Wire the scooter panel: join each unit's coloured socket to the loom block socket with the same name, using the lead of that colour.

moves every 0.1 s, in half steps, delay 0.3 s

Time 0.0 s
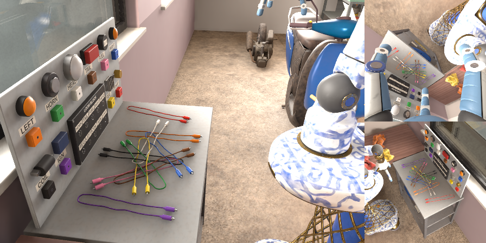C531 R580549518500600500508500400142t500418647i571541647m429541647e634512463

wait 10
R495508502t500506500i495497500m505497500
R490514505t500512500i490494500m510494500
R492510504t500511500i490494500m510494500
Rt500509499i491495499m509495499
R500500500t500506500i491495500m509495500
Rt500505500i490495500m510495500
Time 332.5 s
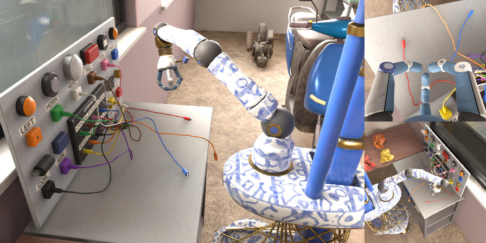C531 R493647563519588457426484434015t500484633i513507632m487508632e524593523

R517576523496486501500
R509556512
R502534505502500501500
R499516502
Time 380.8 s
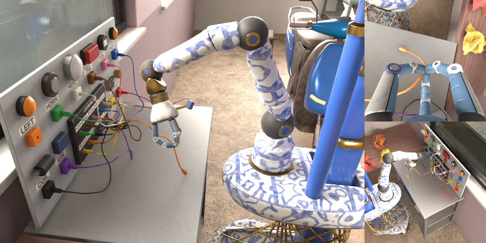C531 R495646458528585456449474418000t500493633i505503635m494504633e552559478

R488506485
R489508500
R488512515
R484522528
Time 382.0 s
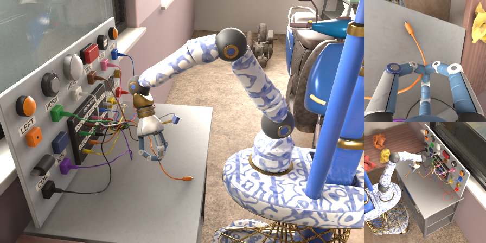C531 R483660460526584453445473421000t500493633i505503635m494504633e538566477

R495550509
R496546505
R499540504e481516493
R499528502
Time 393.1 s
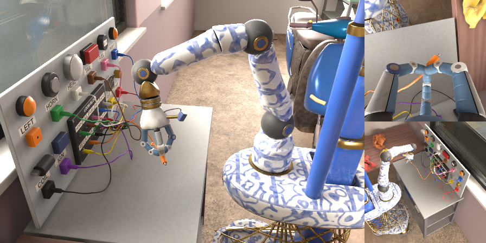C531 R485638441513595471416496446000t500493633i508503629m496507633e555558470

R458462470498570506500e512498483
R455464471495570507500
R451464470494570506500
R451468472490570505500
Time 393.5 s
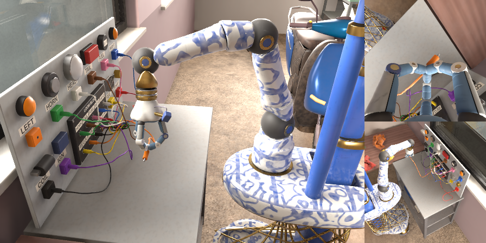C531 R476629434496596472400495495000t500493633i508503629m496507633e557558467

R451470472487570506500
R448474473483570507500
R445474474480568508500
R442478477478568509500
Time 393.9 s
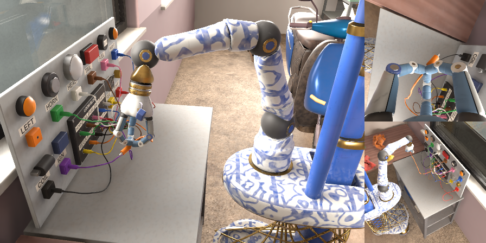C531 R465622428479594473411493545000t500493633i508503629m496507633e557559463

R442482479476566508500t500514489
R438484482472564507500
R434486487471562509500i487495490
R424490492473554510500
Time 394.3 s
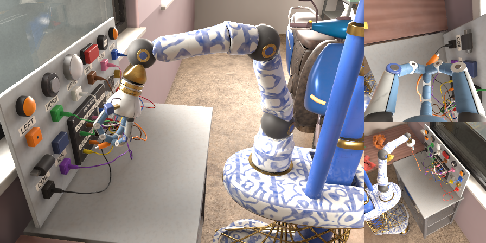C531 R454617423463590475439497579000t500493633i508503629m496507633e556560460

R415494495476544508500
R414498503483528505500
R425500507492512504500
R447500507
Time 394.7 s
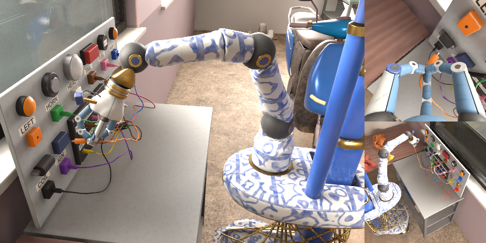C531 R437614420447582478483515597000t500494633i508503629m496507633e548567452

R466500505
R485500501t500513490i489495492m516486484
R495500502500500500500t500511492i492497494m513487487
hold
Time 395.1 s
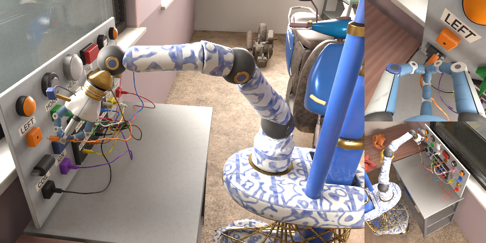C531 R423614421444580479492520598000t500494633i508503629m496507633e537574451

hold
hold
hold
hold
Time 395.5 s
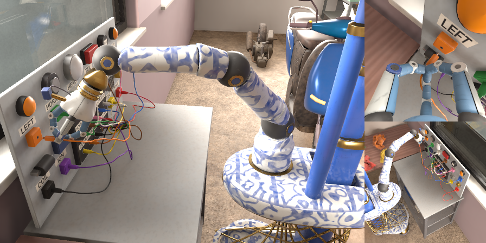C531 R422614422444580479492520598000t500493633i508503629m496507634e536575451

R498498499501498503500
R494498500
R492498499501498503500
R491498501503498503500
R491498501
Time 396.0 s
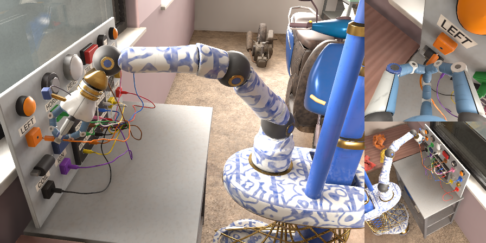C531 R421614422443579479491520598000t500493633i508503629m496507634e536575451

R491500501
R491500501
R493500502
R491500501500502506500
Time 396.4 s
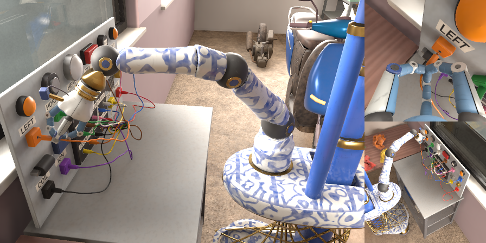C531 R419614422442579479489518598000t500493633i508503629m496507634e535576451

R489500502500504511500
R490498505502504513500i491497493m514487486
R489500507502504511500t500513490i489496492m516486484
Rt500514489i488495490m518485482
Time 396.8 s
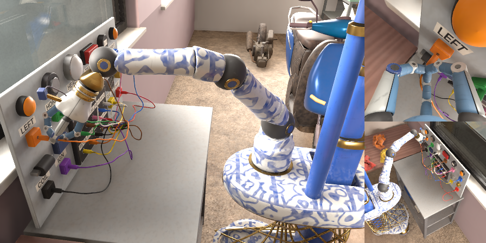C531 R418614422440577480490518598000t500493633i508503629m496507634e534577451

Rt500515488i487494490m518485481
hold
hold
R487502506501502504500
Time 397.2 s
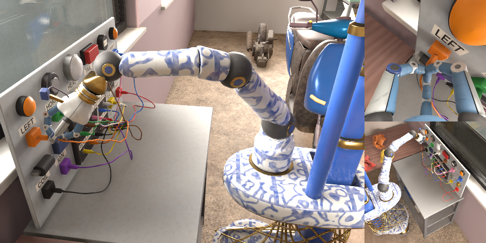C531 R417613422435574482491516598000t500493633i508503629m496507634e537575450

R482502509500504506500
R480502508501502504500
R481500510
R481500512
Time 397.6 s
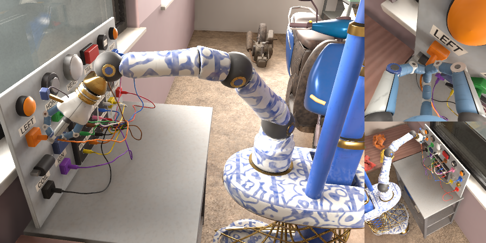C531 R416614422434573482491516598000t500493633i508503629m496507634e537575449

R481500510
R490500505e501504492
R497500501e508500490
R503500499
R507500498
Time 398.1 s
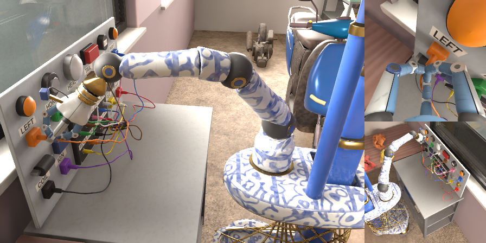C531 R416614422433572482491516598000t500493633i508502629m496507634e536575449

hold
Rt500511491i491497493m514487486
Rt500512491i490496492m515486485
Rt500513490i488495491m517485483
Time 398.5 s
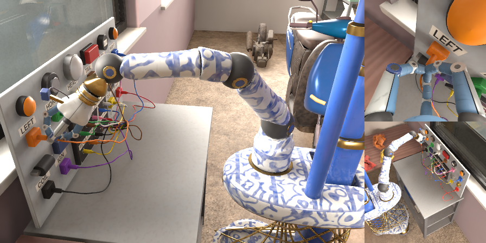C531 R416614422433572483492515598000t500494633i508503630m496507634e538575448

Rt500515488i487494489m518484481
hold
Rm519485481
Rt500509491i491496492m513489486
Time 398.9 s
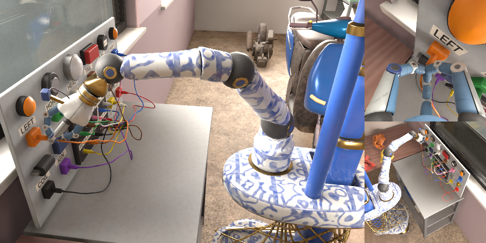C531 R416614422433572483492515598000t500494633i508503630m496507634e538575448

Rt500499496i499501498m501496494
Rt500491499i504505502m492501498
Rt500491500i505505503m490502499
Rt500492501m489502501
Rt500497501m491500501
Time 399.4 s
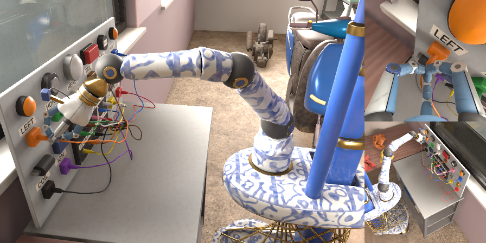C531 R416614422433572483491515598002t500491631i509503629m496507632e538575448

Rm493499500
Rt500501500m495499500
R503498499m497500501
R504498499m499500501
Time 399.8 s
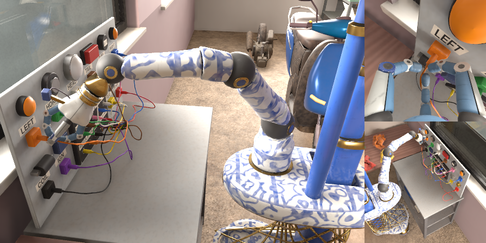C531 R417614422433572483491515598016t500484633i513507632m486508632e539575448

R512494502m500499501
R524488504m501499501
R547476506m501499500
R568468507t500496500i503502500m499501500
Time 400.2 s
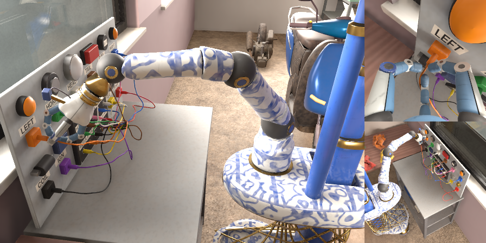C531 R418613422433572483491515598017t500485633i513507633m483508633e540574448

R586464509t500491500i508505500m495504500
R597466515500502500500t500490500i509506500m493505500
R603470520t500493500i507504500
R605476522
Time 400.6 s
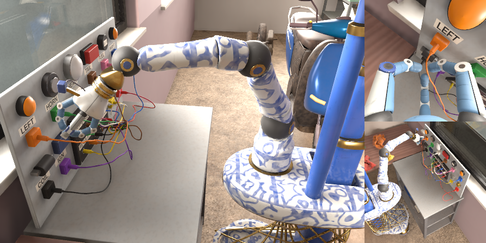C531 R429608423432572483491515598019t500483633i515508633m483508633e548567450

R606484523
R600488523
R586494522
R565498519
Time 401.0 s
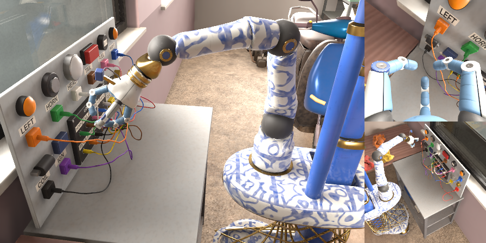C531 R453602428432571483491516598036t500474633i523513633m477513633e573554466

R546500514
R529498508
R514498503
hold
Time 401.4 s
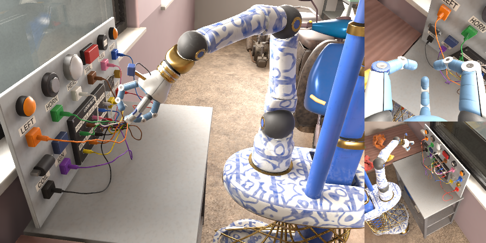C531 R468601431432571483491516598037t500474633i523513633m477513633e577552489

hold
hold
hold
hold
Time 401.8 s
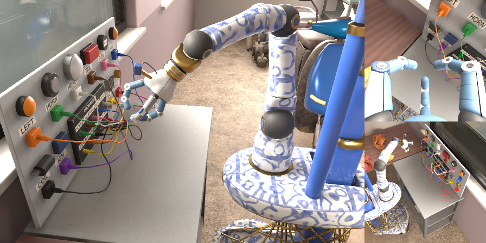C531 R470601432432572483491515598037t500474633i523513633m477513633e577552491

hold
hold
hold
hold
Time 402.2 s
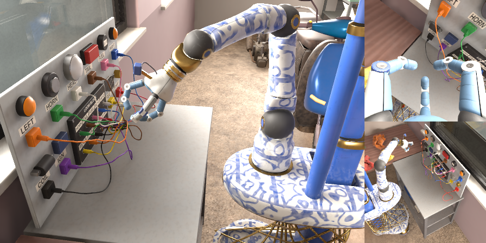C531 R470601432432572483492515598037t500474633i523513633m477513633e577552491

hold
hold
hold
hold
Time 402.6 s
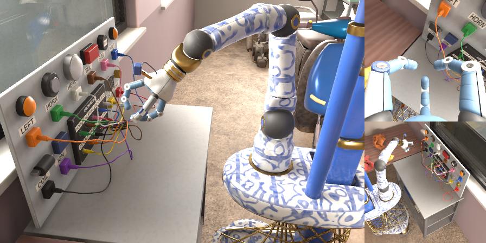C531 R470601432432572483492515598037t500474633i523513633m477513633e577552491

done
